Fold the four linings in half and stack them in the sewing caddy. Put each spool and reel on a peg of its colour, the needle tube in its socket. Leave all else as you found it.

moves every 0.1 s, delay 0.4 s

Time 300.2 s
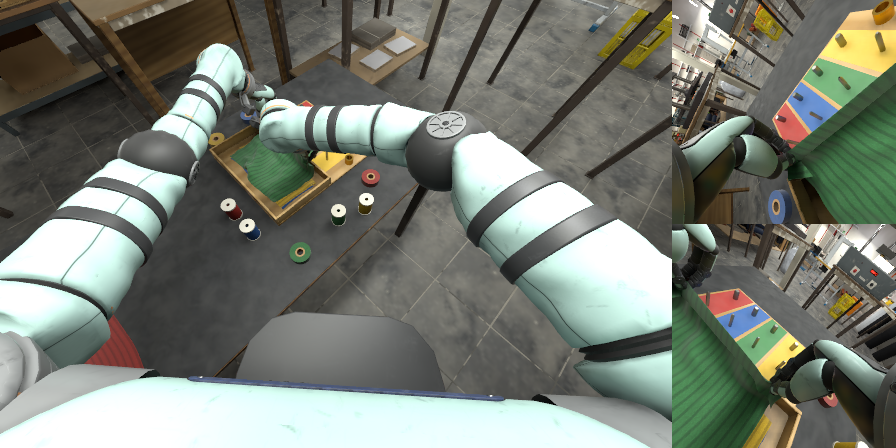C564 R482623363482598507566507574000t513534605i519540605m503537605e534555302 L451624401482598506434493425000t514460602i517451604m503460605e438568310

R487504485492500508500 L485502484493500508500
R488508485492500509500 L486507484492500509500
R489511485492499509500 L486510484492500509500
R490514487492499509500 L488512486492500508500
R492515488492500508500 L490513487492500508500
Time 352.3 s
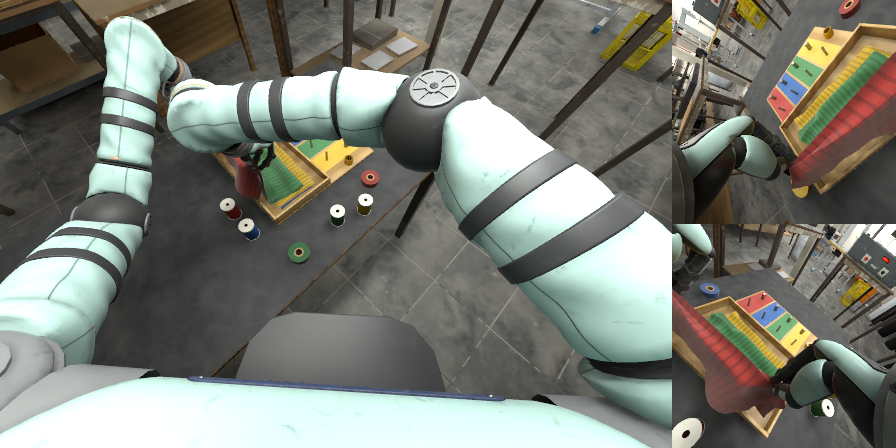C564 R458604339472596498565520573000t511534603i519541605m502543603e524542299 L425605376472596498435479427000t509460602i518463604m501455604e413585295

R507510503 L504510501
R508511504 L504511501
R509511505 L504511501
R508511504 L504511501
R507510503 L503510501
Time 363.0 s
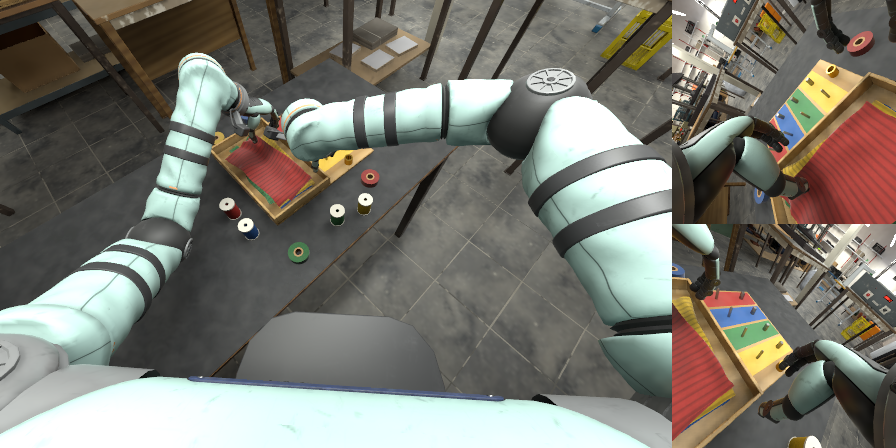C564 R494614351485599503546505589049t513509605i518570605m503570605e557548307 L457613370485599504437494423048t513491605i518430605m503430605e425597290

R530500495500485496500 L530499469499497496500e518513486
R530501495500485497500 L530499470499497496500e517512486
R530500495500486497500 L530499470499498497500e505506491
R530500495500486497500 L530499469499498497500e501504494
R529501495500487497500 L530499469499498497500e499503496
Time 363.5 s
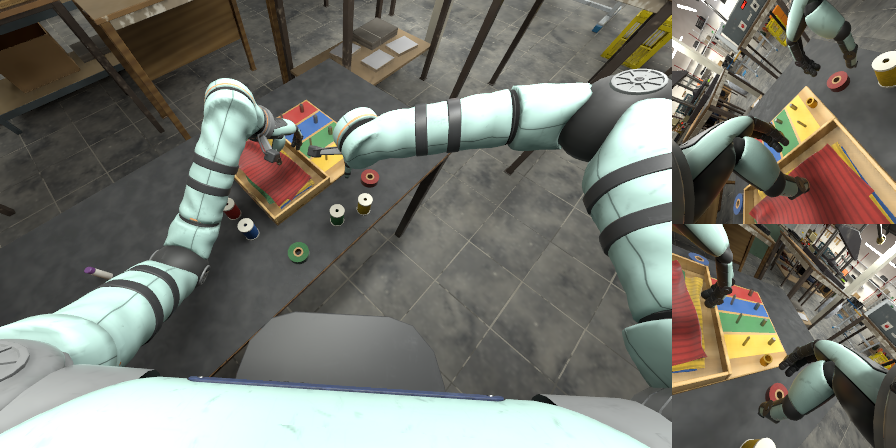C564 R510615348491600501519501598049t513509605i518570605m503570605e577547305 L473613353492600502441497419048t513491605i518430605m503430605e430606282

R528500495500488497500 L529500470499498497500e503503497
R527500495500489498500 L527504471499498497500e501502497
R525500495500491498500 L525510473e500503495
R521500496500493498500 L519518480499500499500e501505491
R517500497500495499500 L513524486e499506488
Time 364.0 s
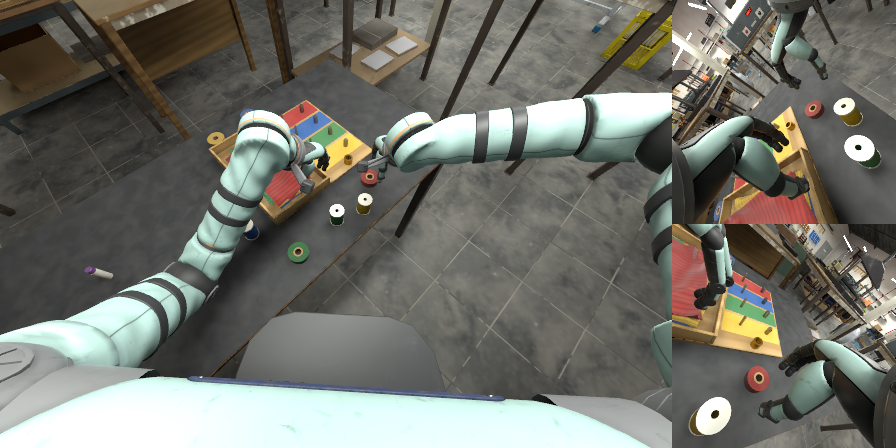C564 R527616346497600500492500600049t513509605i518570605m503570605e595546299 L490613337498600501445500416048t513491605i518430605m503430605e434610276

R513499497500497499500 L507525492
R510499497500498499500 L502524496
R506499498 L499521498
L499517499
L499514500
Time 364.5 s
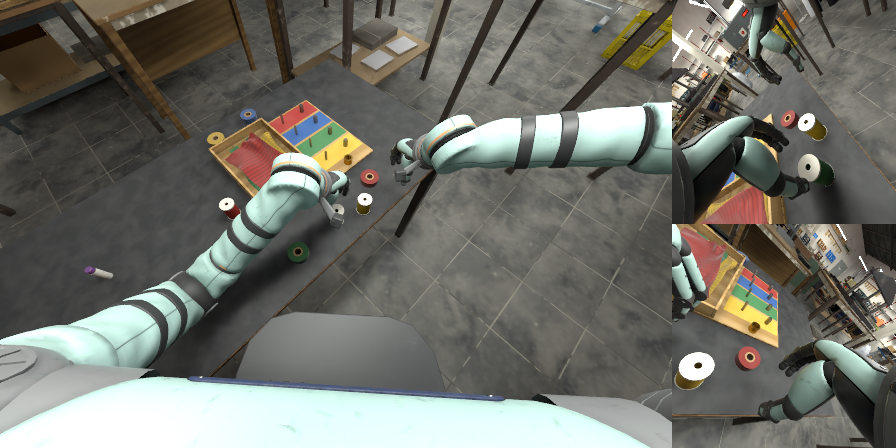C564 R539616344500600500478500597049t513509605i518570605m503570605e606544292 L501622326500600500447500415048t513491605i518430605m503430605e434613272

L500510499
L499505499
hold
hold
hold
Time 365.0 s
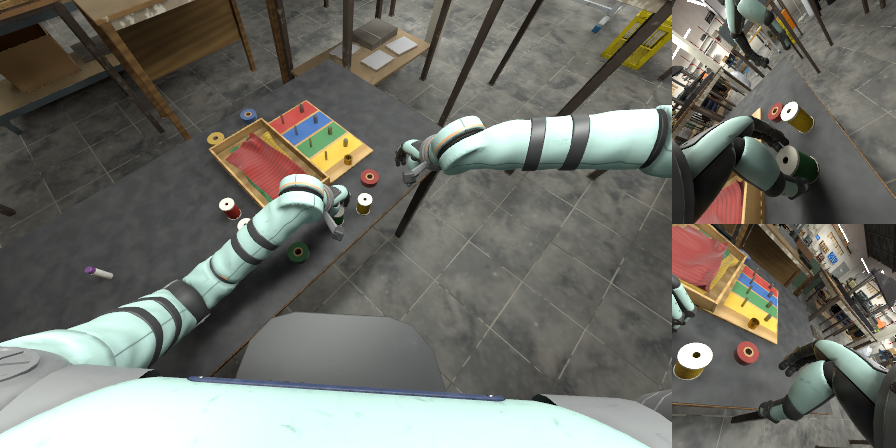C564 R541617344500600500477500597049t513509605i518570605m503570605e608543290 L501633326500600500447500415048t513491605i518430605m503430605e431615268

hold
hold
R498499500 L499498500
hold
L499499500
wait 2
Lt500497500i500503500m500503500
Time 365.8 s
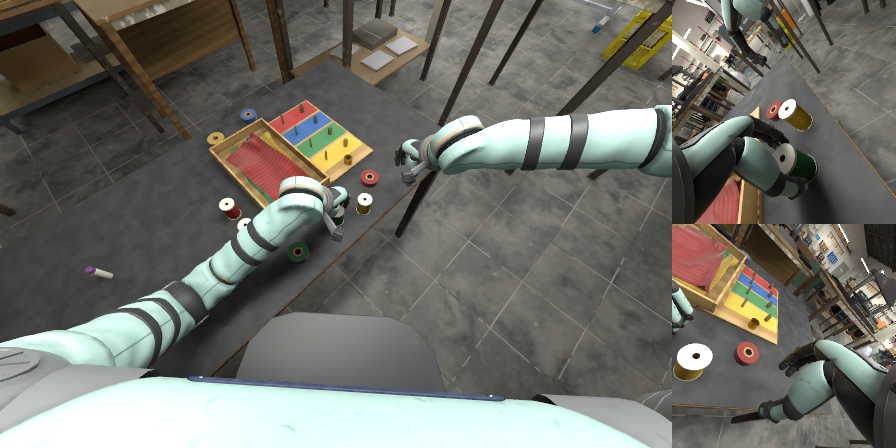C564 R541617344500600500477500597049t513509605i518570605m503570605e608543290 L501634326500600500447500415048t513491605i518430605m503430605e430615267

Lt500495500i500505500m500505500
Lt500495500i500505500
Lt500496500i500505500m500505500
Lt500496500i500505500m500505500
Lt500496500i500505500m500505500
Lt500496500i500505500m500505500
Lt500501500i500499500m500505500
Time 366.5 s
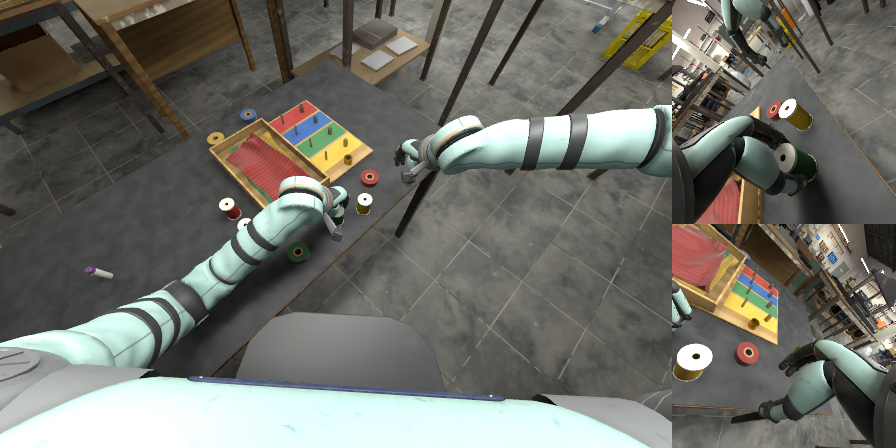C564 R541617344500600500477500597049t513509605i518570605m503570605e608543290 L501634326500600500447500415039t513487605i518435605m503435605e430615267

Lt500499500i500501500m500500499
Lt500492498i500505499m500501499
Lt501486497i500508498m500502499
Lt500489498i500506499
Lt500490498i499507498m500503499
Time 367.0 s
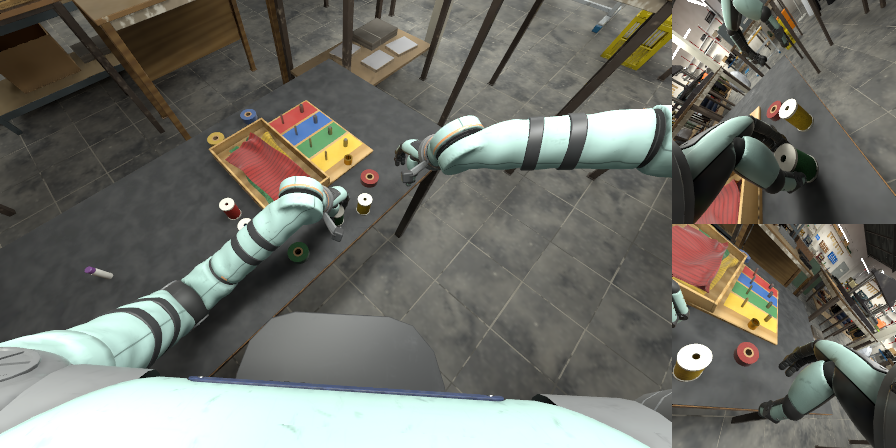C564 R541617344500600500477500597049t513509605i518570605m503570605e608543290 L501634326500600500447500415032t513485605i518439605m503441605e430615267

Lt501490498i499508498
Lt501489498i499509498m500504499
Lt501488498
hold
hold
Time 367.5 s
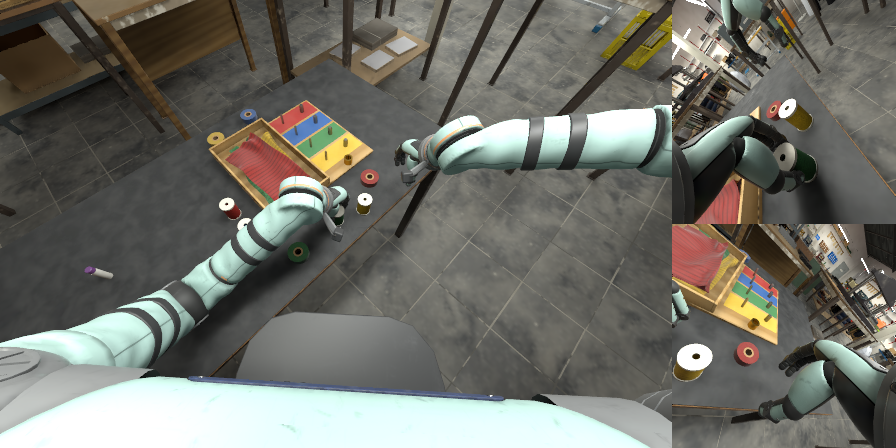C564 R541617344500600500477500597049t513509605i518570605m503570605e608543290 L501634326500600500447500415029t513482604i518440605m503440605e430615267

L499493499t501487497i500509498
L499486499m501504499
L500480499t501486497i500510498
L500475499
L499469502500499500500
L497467508
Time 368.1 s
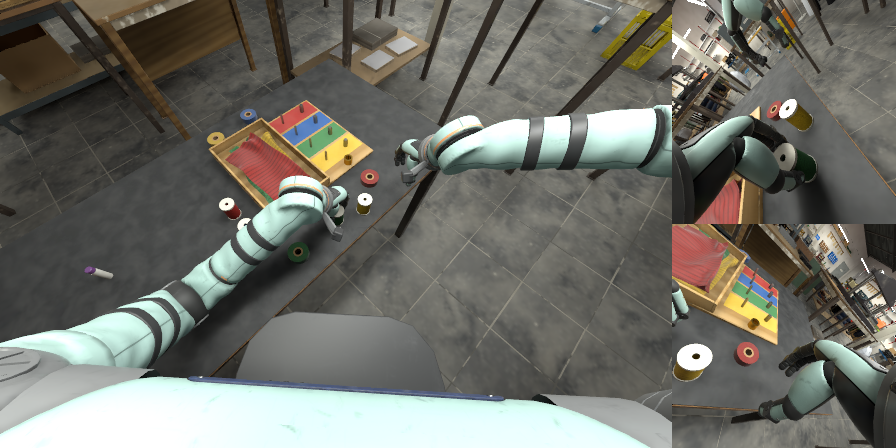C564 R541617344500600500477500597049t513509605i518570605m503570605e608543290 L501633326500600500447500415029t513482604i517440605m503441605e431615267

L493472519500497500500t501484497i499511498m500505499
L490479529500496500500
L488488535500495501500i499511497
L486495538500494500500
L486499539501494500500
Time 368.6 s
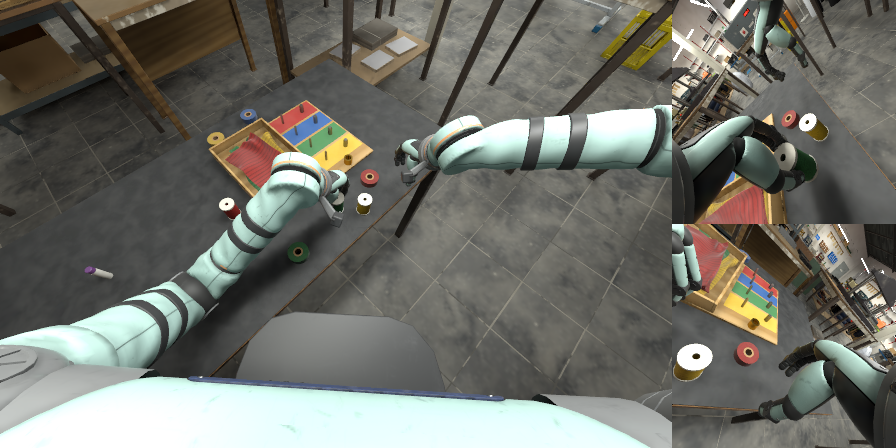C564 R541617344500600500477500597049t513509605i518570605m503570605e608543290 L500619328500600500447500415029t513482604i518440605m504441605e435613272

R498498498500499500500 L487499538501494500500
R492498496 L486499538501493500500
R486498493500498500500 L486499539501493500500
R479498490500497500500e488501509 L487499538501494500500
R474499488500496500500e485501511 L487499536502495500500
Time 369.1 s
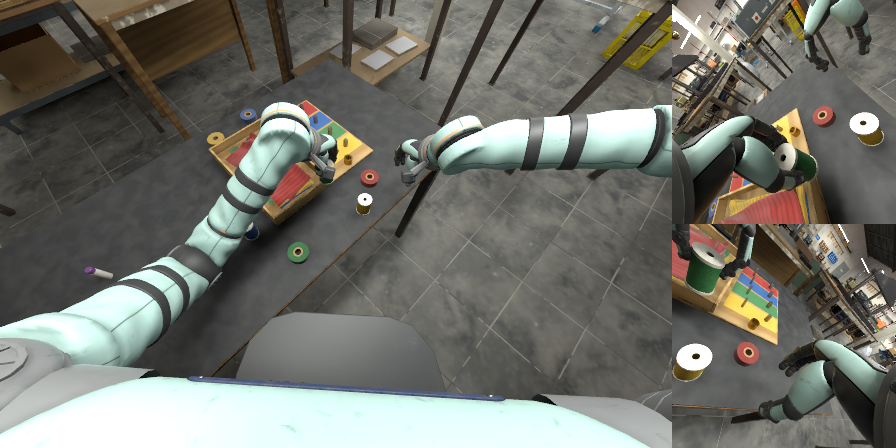C564 R541617344500600500477500597049t513509605i518570605m503570605e608543290 L494614347500600499456499410029t513482605i517441605m504441605e436606283

R470500486500495500500 L488499533502495500500
R467502485500495500500 L489499530501496500500
R471509486500496500500 L490499526501497500500
R477516489 L491499523501497500500
R485520493 L492498520
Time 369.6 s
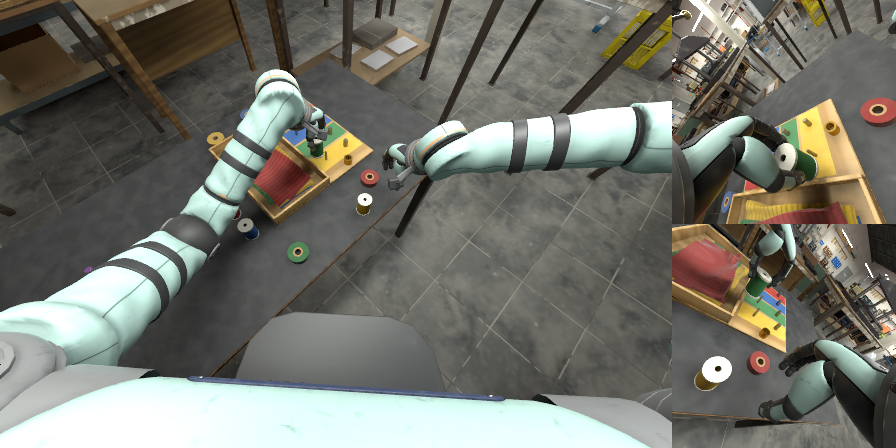C564 R532617340500600500472500596049t513508605i518570605m503570605e603544293 L487614369500600499466499406029t513482605i517441605m504441605e437597293

R493522495501499500500 L494498517
R497520497 L495499513
R499517499 L496499509
R500514499 L498498504501499500500
R500510499e497506500
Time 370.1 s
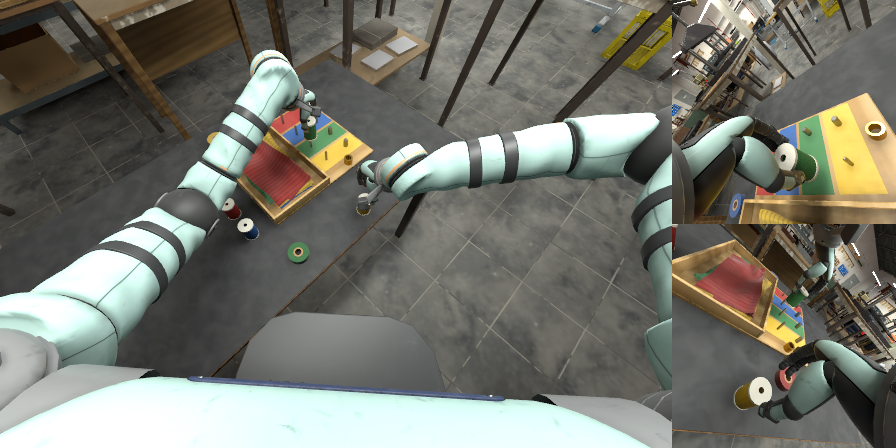C564 R519624334500600500467500594049t513508605i518570605m503570605e594551298 L483615383500600499472499404029t513482605i517441605m504441605e439588300

R500505498
hold
hold
hold
hold
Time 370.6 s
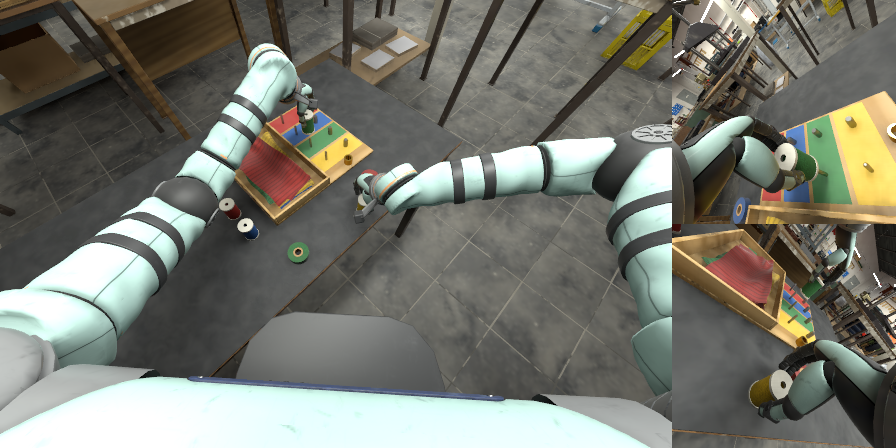C564 R518634334500600500466500594049t513508605i518570605m503570605e593558298 L481615388500600500472500404029t513482605i517441605m504441605e439585302

hold
hold
L500498498
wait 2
Rt500502500i500497500m500497500 L500500499
Rt500505500i500495500m500495500 L500502499
Ri500495500m500495500 L500503499
Rt500504500i500495500m500495500 L500504499
Rt500504500i500495500m500495500 L501505499
Rt500504500i500495500m500495500 L501505499
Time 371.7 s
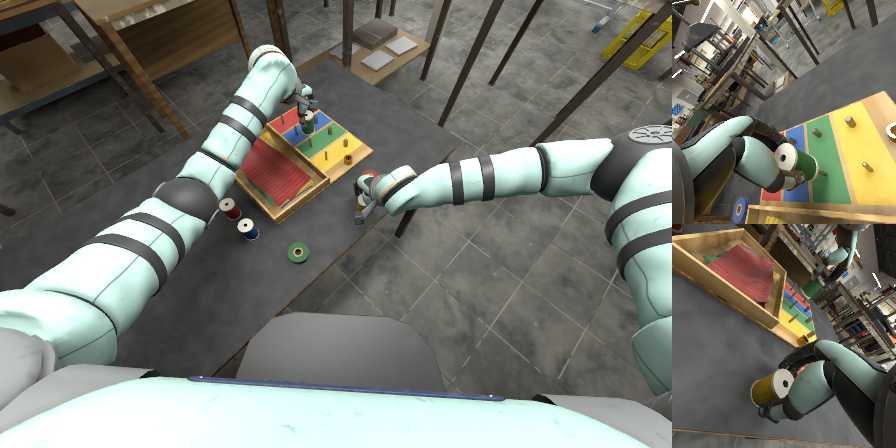C564 R518634334500600501466500594048t513509605i518569605m503569605e593559298 L481615388500600500472500404029t513482605i517441605m504441605e440585302

Rt500505500i500495500m500495500 L500504499
Rt500502500i500495500m500499500 L500504499
Ri500499500 L500503499
Rt500508498i500496499m500498499 L499502499
Rt501515497i500492498m500495499 L500501499
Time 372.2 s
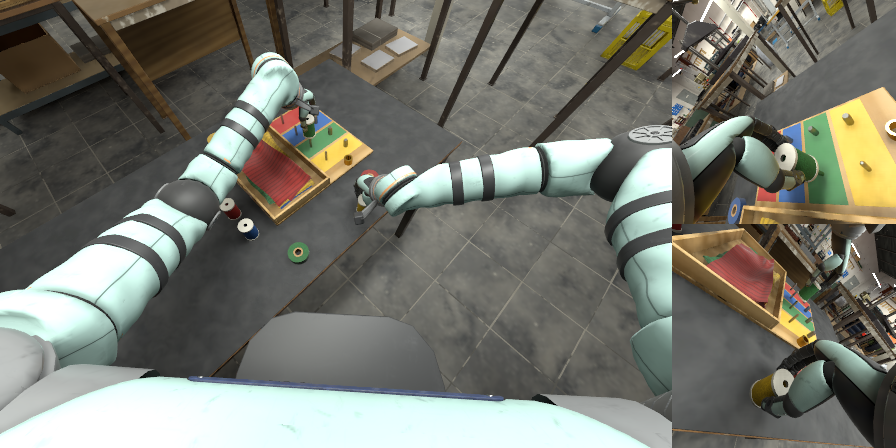C564 R518634334500600501466500594034t513515605i518561605m503561605e593559298 L481619388500600500472500404029t513482605i517441605m504441605e440586301

Rt501518496i499489497m500494498 L500501499
hold
Rt501517496i499488497m500493498
hold
hold
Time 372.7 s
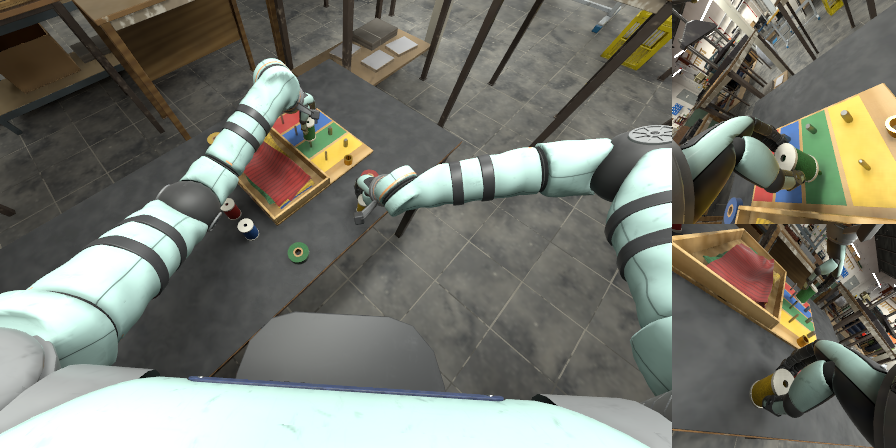C564 R518634334500600501466500594030t513517605i518559606m503560605e593559298 L481621388500600500472500404029t513482605i517441605m504441605e440586301

L500500498
L500502498
L500503499
L499505499
L499506499
L499507498
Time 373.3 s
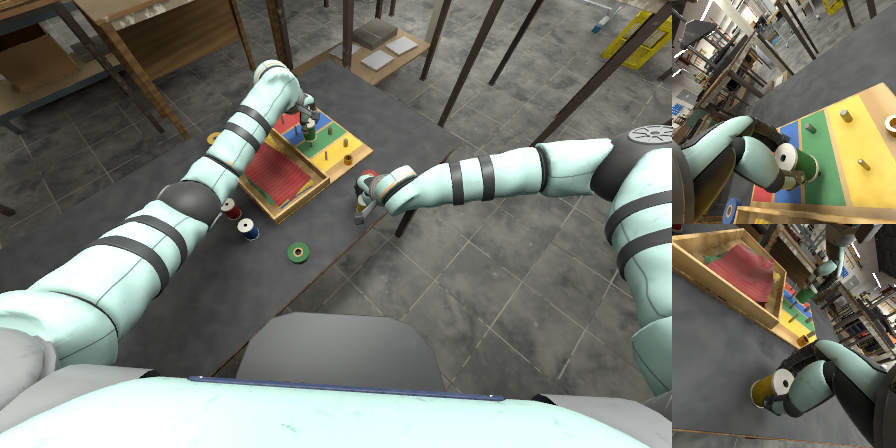C564 R518634334500600501466500594029t513517605i517558605m503559605e593559298 L482622388500600500472500404029t513482605i517441605m504441605e440586301

L500507498
L500507498
L500506499
L500505499
L500503498
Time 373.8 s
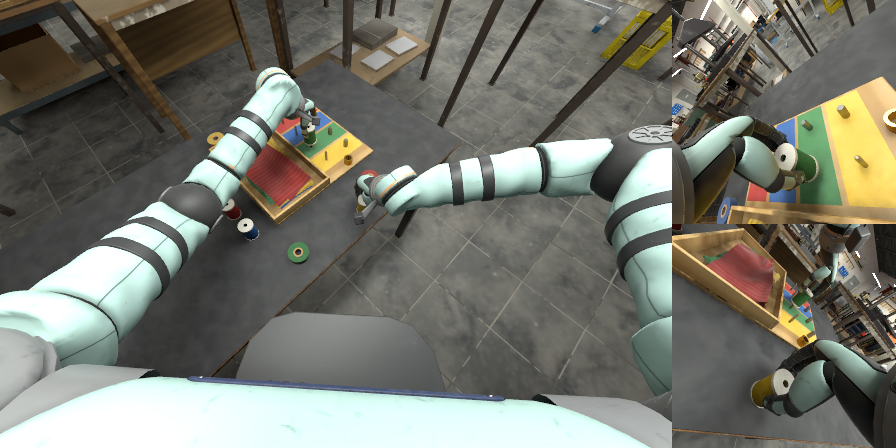C564 R518634334500600501466500594029t513517605i517558605m503559605e593559298 L481626388500600500472500404029t513482605i517441605m504441605e441587300

L500503498
L500502499
L499501499
hold
hold
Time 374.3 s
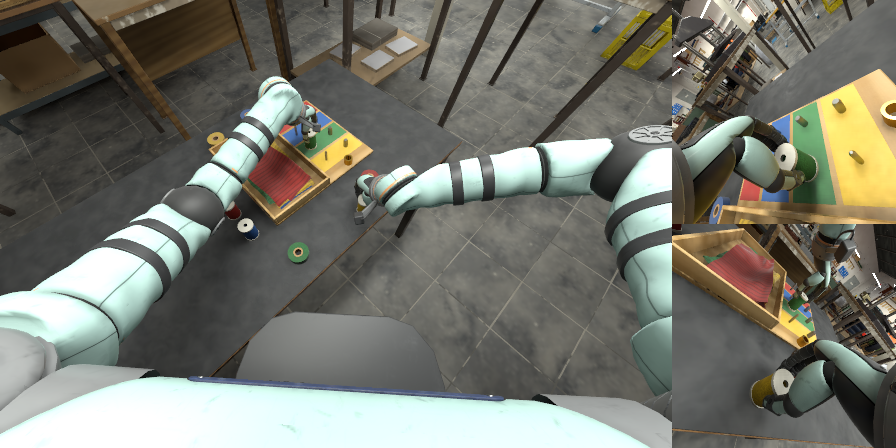C564 R518634334500600501466500594029t513517605i517558605m503559605e593559298 L481630388500600500472500404029t513482605i517441605m504441605e441588300

hold
Lt501492498i500505499m500502499
L500499498t499500500i500501500m500501500
Lt500501500i500499500m500499500
Lt500501500i500498500m500498500
Lt500502500i500498500m500497500
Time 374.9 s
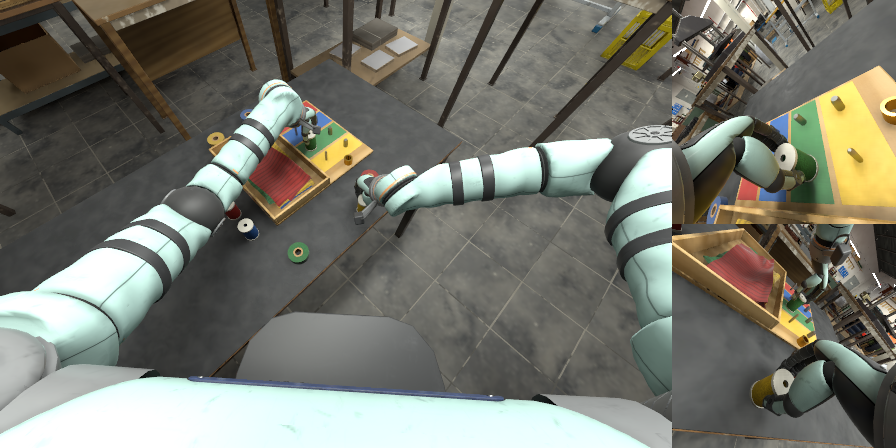C564 R518634334500600501466500594029t513517605i517558605m503559605e593559298 L481631388500600500472500404029t513482605i517441605m504441605e441588300

Lt500503500i500498500m500497500
L500498499t500508500i500492500m500492500
L500497499t500506500
L500491499
L500485498m500498500
L500479498
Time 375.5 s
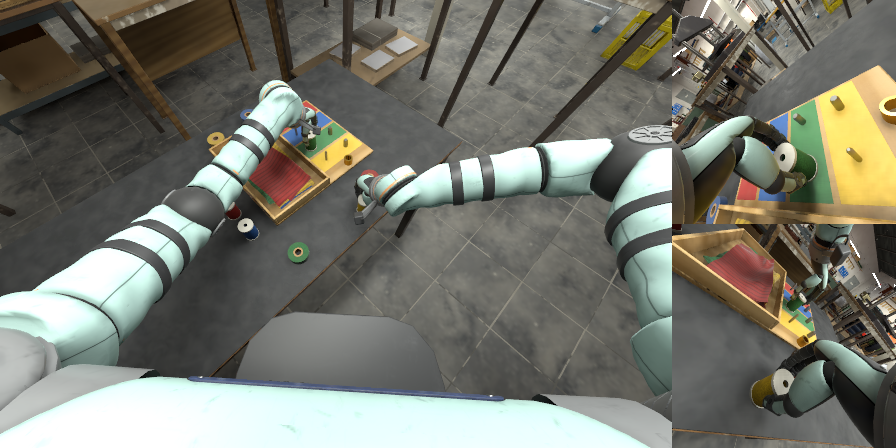C564 R518634334500600501466500594029t513517605i517558605m503559605e593559298 L481631388500600500472500404035t513485605i518438605m503438605e441588300

L499474498
L497470495
L495469490
L491474481500499500500e486505496
R499497499 L487481473500498500500
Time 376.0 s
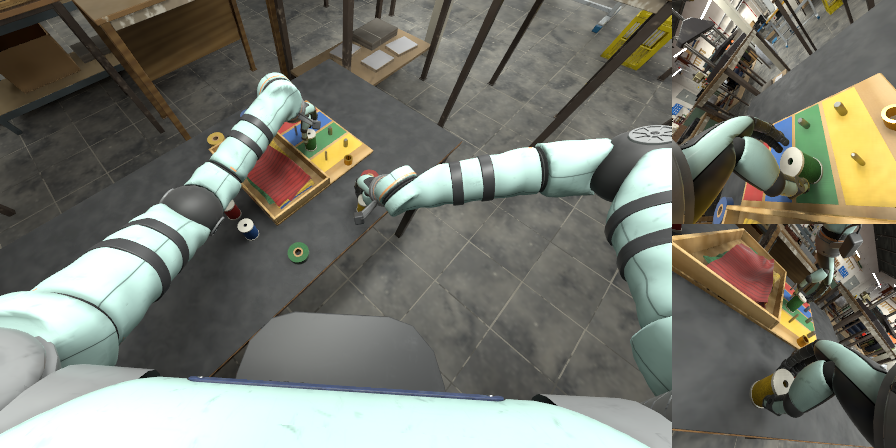C564 R518634334500600501466500594029t513517605i517558605m503559605e593559298 L482626388500600500472500404048t512491605i518430605m503431605e441588300

R499492499 L484490468499497500500
R500487499 L483497466499496500500
R500482499 L483500465499495500500
R500479499 L484501464499495500500
R499475502 L484501465499494501500
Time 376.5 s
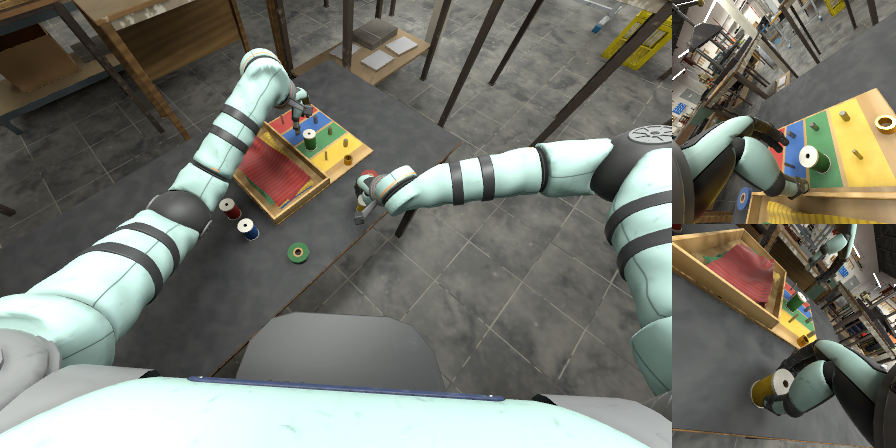C564 R518634334500600500466500594029t513517605i517558605m503559605e592559298 L478612381500600501474501403048t513491605i518430605m503430605e434590298

R496473505 L483501465499494501500
R492475512 L483500465499494500500
R487479519499501500500e485484508 L483501465499494500500
R484487524e479489510 L483501466499495500500
R483494527500501500500 L483501465499495500500
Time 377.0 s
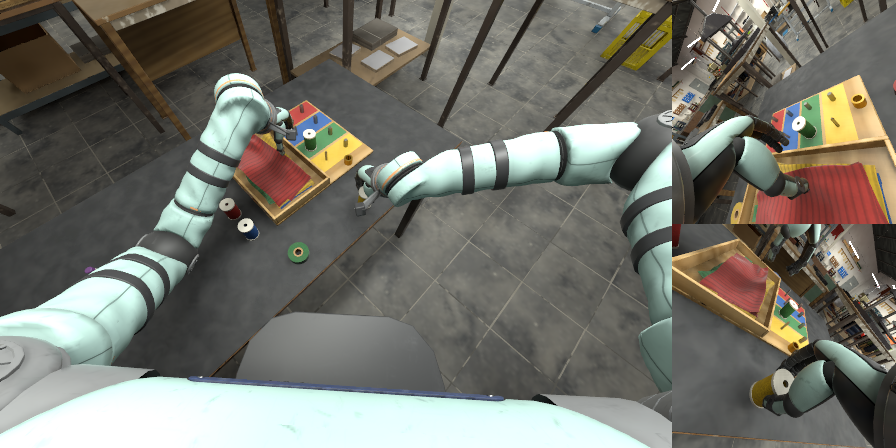C564 R518624334500600501466499594029t513517605i517558605m503559605e594552299 L469612362500600501483501401048t513491605i518430605m503430605e426602285

R482497528 L483501465499494500500
R482496528501501500500 L484500465499495500500
R483497527 L484500465499495501500
R483497527501501501500 L484501465499495501500
R484497526 L485504466499497500500
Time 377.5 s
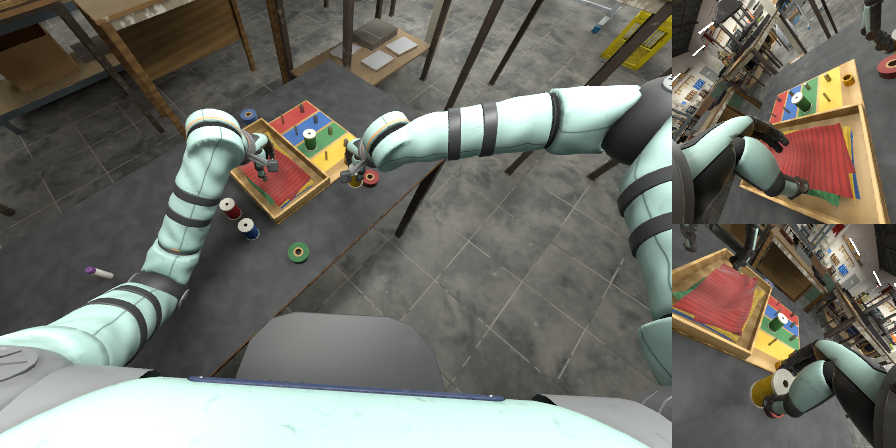C564 R511616346500600499467501594029t513517605i517558605m503559605e586546303 L459613344500600501493501400048t513491605i518430605m503430605e421610271

R485498524501501500500 L486507469499498500500
R487498521 L488513474
R488498520 L491519481
R489500518 L495522488e484496477
R491502516 L498523494
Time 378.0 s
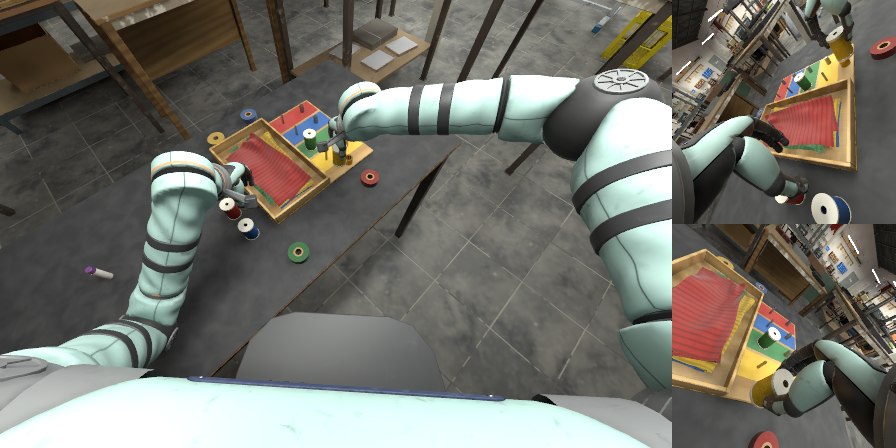C564 R501615362500600499469501595029t513517605i517558605m503559605e572548307 L450614325500600501502501400048t513491605i518430605m503430605e416616254

R493504513 L500521497
R494506509 L501518498
R497507505 L501514499
R500507502 L500511499
R500506500t500517496 L501509499
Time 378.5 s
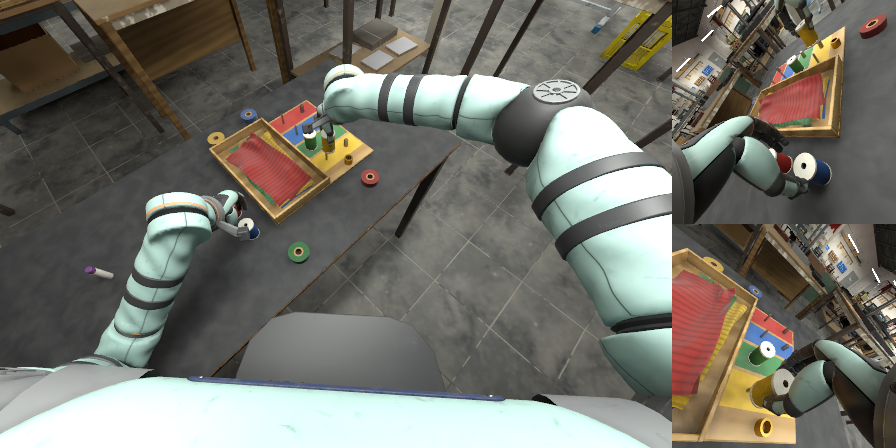C564 R494615373500600499469501595029t513517605i517558605m503559605e559551307 L446625317500600500503500400048t513491605i518430605m503430605e409615239

R501504499 L501506499
R501502499 L501502499
hold
hold
hold
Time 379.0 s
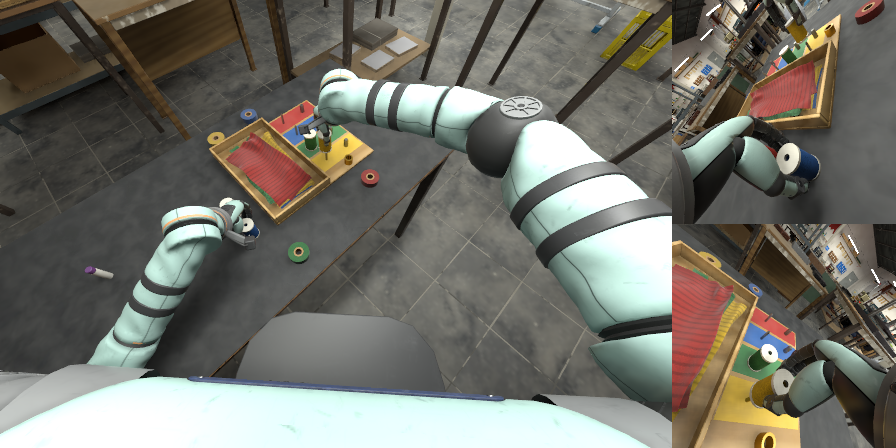C564 R492620376500600500469500595029t513517605i517558605m503559605e554555306 L446633316500600500503500400048t513491605i518430605m503430605e407615235

hold
hold
R502497498
L501498500
R502498498
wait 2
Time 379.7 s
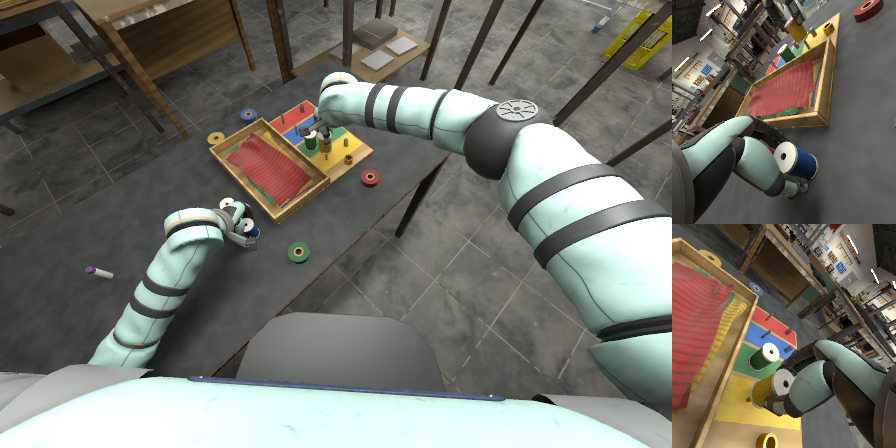C564 R492621376500600500469500595029t512517605i517558605m503559605e553556306 L446634316500600500503500400048t513491605i518430605m503430605e407614235

R501500499 L501499500t500497500i500503500m500503500
R501501499 Lt500495500i500505500m500505500
R501503499 L501498500i500505500m500505500
R501504498 Lt500496500i500505500m500505500
R501506498 Lt500496500i500505500m500505500
R501507498 Lt500496500i500505500m500505500
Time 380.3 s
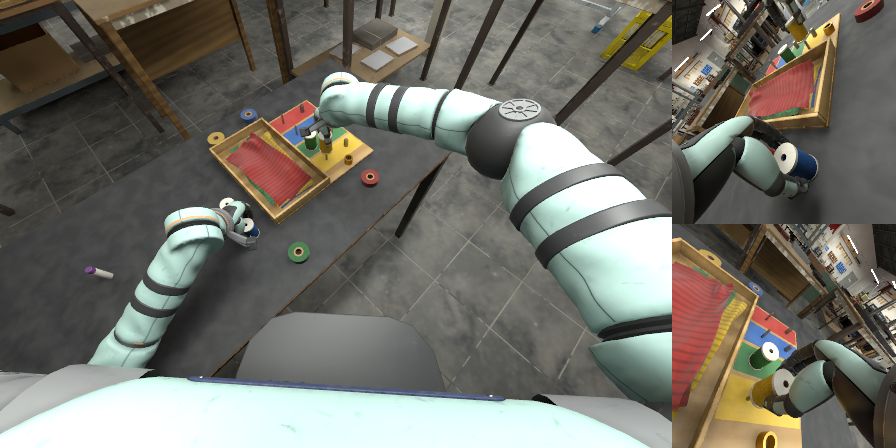C564 R493621376500600500469500595029t512517605i517558605m503559605e554556306 L446634317500600500503500400047t513491605i518431605m503431605e407615235

R501507499t502517496m501494498 Lt500496500i500505500m500505500
R501507499 Lt500498500i500503500m500505500
R501506498 Lt500497499m500501499
R501505498 Lt501490498i500505499m500502499
R501505499 Lt501483496i500509497m500503498
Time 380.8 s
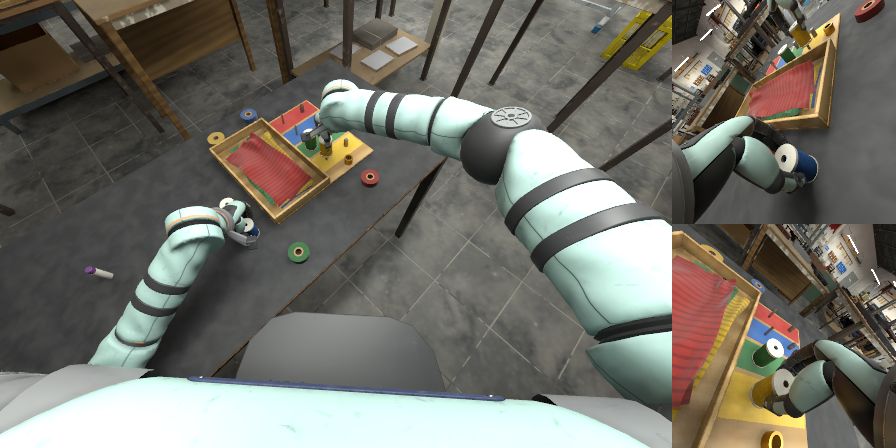C564 R493625376500600500469500595029t512517605i517558605m503559605e553558306 L446634317500600500503500400033t513485605i518439605m503439605e407615235

R501504499 Lt501483496i500510497m500505498
R501503499 Lt501483496i499511497m500506498
R501502498
R501501498
R501500498
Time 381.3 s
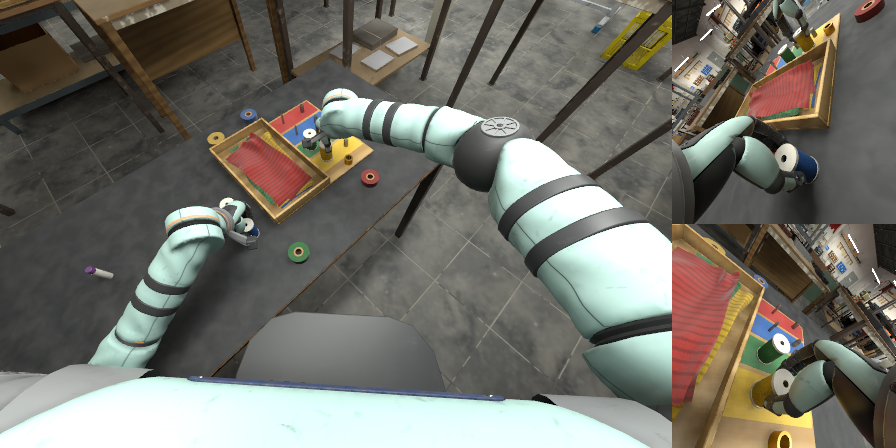C564 R493629376500600500469500595029t512517605i518558605m503559605e551561305 L446634317500600500503500400030t513483604i518441605m503441605e407615235

hold
hold
R501499499t502513497i500491498m500495499 L501493499
Rt501505500i500497500m500498500 L501487499
Rt500499500i500501500m500501500 L501482499
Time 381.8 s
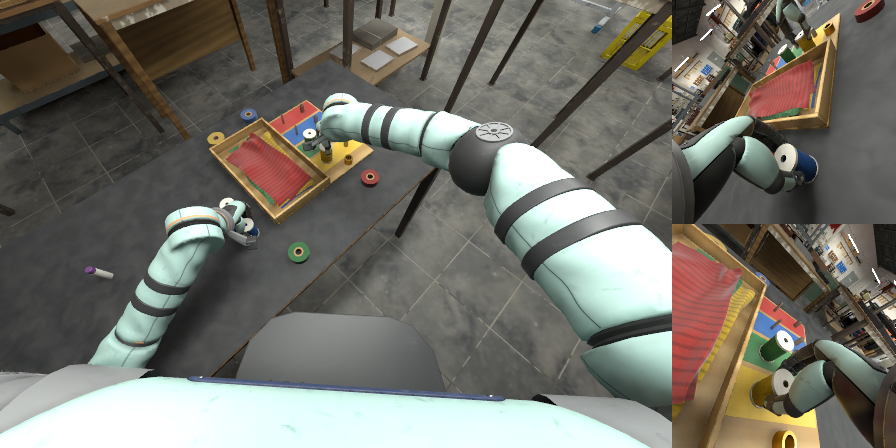C564 R493631376500600500469500595029t512517605i518558605m503559605e551562305 L446634317500600500503500400029t512483604i517441605m503441605e407615235

Ri500501500m500502500 L501478499
Rt500499500i500502500m500502500 L501474499
Rt500498500i500503500m500503500 L501471500
Rt500495500i500507500m500505500 L500469505
R501497498t500490500i500512500m500510500 L499470510e509499531
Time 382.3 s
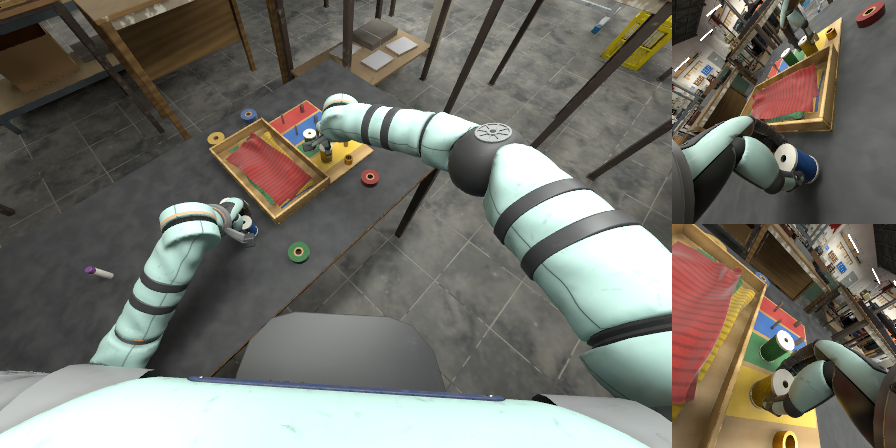C564 R493631376500600500469500595031t513515605i518559606m503560605e550563305 L446630317500600500503500400029t512483604i517441605m503441605e408615237

R501490498t500487500i500515500m500514500e501492502 L497477519
R501482499i500512500m500512500 L495487527
R500475498 L494494531
R500470496 L495497531
R499467488 L495498531
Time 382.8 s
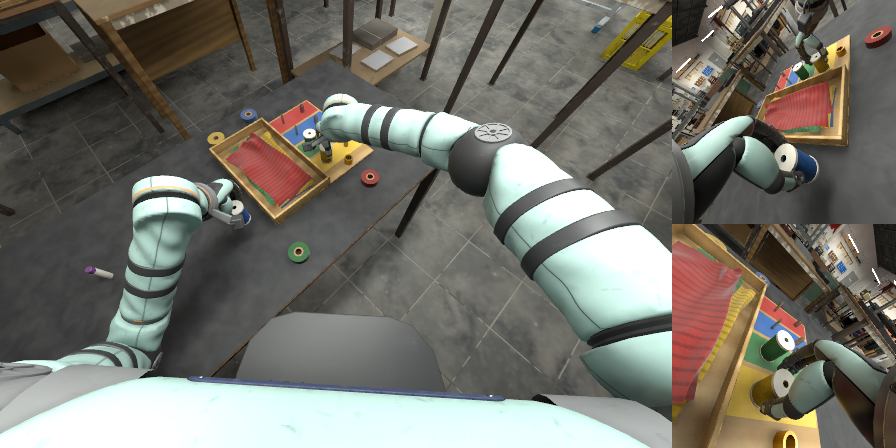C564 R493631376500600500469500595044t512510605i518567606m503567605e551562305 L445615319500600500503500400029t512483604i517441605m503441605e413616248

R497469478500499500500 L495499530
R495480468500497500500 L495499528
R493491460500496500500e515488501 L495498526
R492498457499495500500e513492500 L495499524
R492501457499494500500e509496500 L496499521
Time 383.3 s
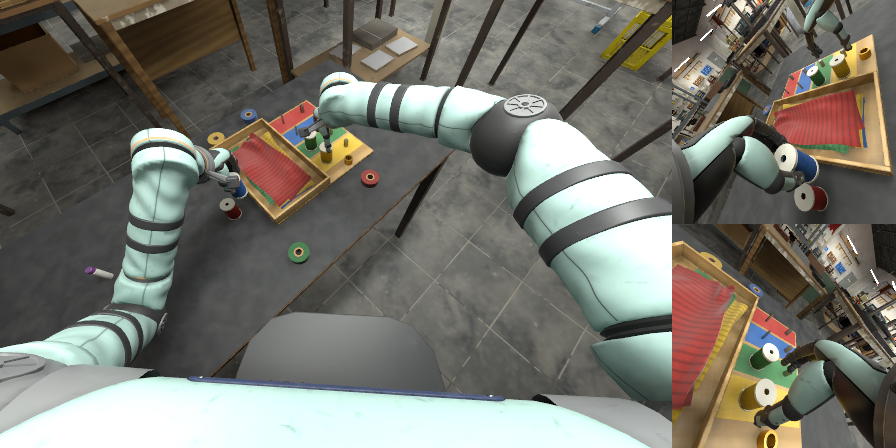C564 R492618374500600500469500595066t512500605i518579606m503578605e556553307 L442612336500600499503499400029t512483604i517441605m503441605e413612262

R492502457499493500500 L497499519
R492502457499492500500 L497499517
R492502456499492500500 L498499514
R491502456499493500500 L498498512
R491502457499493500500 L499498509
